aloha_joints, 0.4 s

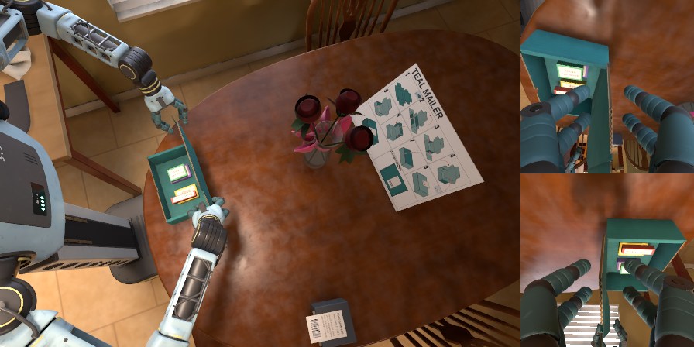R joints 52 58 -73 110 85 -61 -137, 420 -133 939, 1 47 -88, -100 -2 -2, 36, tips 18 -26 132, 19 26 131, -19 27 131, -19 -27 131. L joints 42 68 -65 118 79 -55 -123, 410 175 937, 13 -45 -88, 97 24 2, 36, tips 19 26 131, 19 -26 131, -19 -26 131, -19 27 131. Torso joints 797. Base. Camera 505 -310 1825, 11 24 -96, 93 -37 1
[0.724, 1.184, -1.137, 2.061, 1.380, -0.959, -2.149, 0.32, 0.019, 0.026, 0.131, 0.019, -0.026, 0.131, -0.019, -0.026, 0.131, -0.019, 0.027, 0.131, 0.910, 1.010, -1.279, 1.928, 1.489, -1.057, -2.384, 0.32, 0.018, -0.026, 0.132, 0.019, 0.026, 0.131, -0.019, 0.027, 0.131, -0.019, -0.027, 0.131, 0.797, 0.000, 0.000, 0.000]

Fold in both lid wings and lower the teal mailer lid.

[0.709, 1.201, -1.136, 2.098, 1.329, -0.930, -2.032, 0.00, 0.019, 0.003, 0.125, 0.019, 0.003, 0.122, -0.019, 0.003, 0.122, -0.019, -0.004, 0.122, 0.894, 1.036, -1.279, 1.968, 1.448, -1.022, -2.275, 0.11, 0.018, -0.014, 0.132, 0.019, 0.016, 0.131, -0.019, 0.015, 0.132, -0.019, -0.015, 0.131, 0.797, 0.000, 0.000, 0.000]
